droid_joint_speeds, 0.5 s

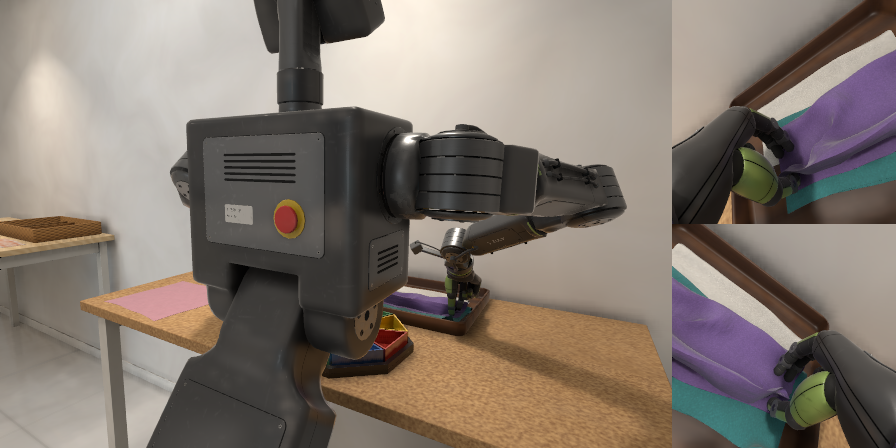R joints 85 28 -113 93 -143 53 -87, 563 -88 24, 6 7 -100, 100 2 6, 26, tips 15 26 125, 24 67 125, 6 67 125, -10 40 66, -22 39 59. L joints 42 28 -53 95 22 -71 52, 561 115 23, 5 -8 -100, -100 1 -5, 25, tips 15 -27 124, 24 -67 125, 6 -67 125, -10 -40 66, -22 -39 59. Torso joints 416. Base. Camera -444 -347 386, 84 52 -14, 53 -85 1

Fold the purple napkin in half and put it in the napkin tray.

[0.00, -0.01, 0.00, -0.01, 0.01, -0.01, -0.01, 0.64, 0.004, -0.011, -0.001, 0.000, 0.007, 0.000, 0.000, 0.007, 0.000, 0.000, 0.000, 0.000, 0.000, 0.000, 0.000, 0.01, -0.01, 0.00, -0.02, 0.00, 0.01, -0.01, 0.62, 0.002, 0.014, 0.001, 0.000, -0.009, 0.000, 0.000, -0.012, 0.002, 0.000, 0.000, 0.000, 0.000, 0.000, 0.000, 0.000, 0.000, 0.000, 0.000]
